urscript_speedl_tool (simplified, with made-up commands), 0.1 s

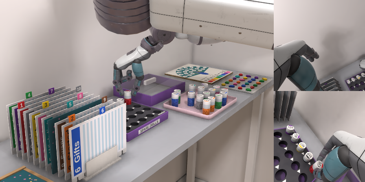R -32 449 1286, 0 100 0, -99 0 13, 9, tips 21 37 153, 24 78 154, 9 55 79. L -91 0 1069, 0 100 0, 82 0 -57, 119, tips 22 14 152, 30 -130 154, 6 -130 154. Camera 1325, 0 33 94, 100 0 0

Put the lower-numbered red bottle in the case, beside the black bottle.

right: speedl(in_tool([0.000, 0.000, 0.000, 0.00, 0.00, 0.00]), a=5)
right: rq_move(255)
right: set_thumb([0.000, 0.000, 0.000])
right: set_index([0.000, 0.000, 0.000])
right: set_middle([0.000, 0.000, 0.000])
left: speedl(in_tool([0.000, 0.000, 0.000, 0.00, 0.00, 0.00]), a=5)
left: rq_move(0)
left: set_thumb([0.000, 0.000, 0.000])
left: set_index([0.000, 0.000, 0.000])
left: set_middle([0.000, 0.000, 0.000])
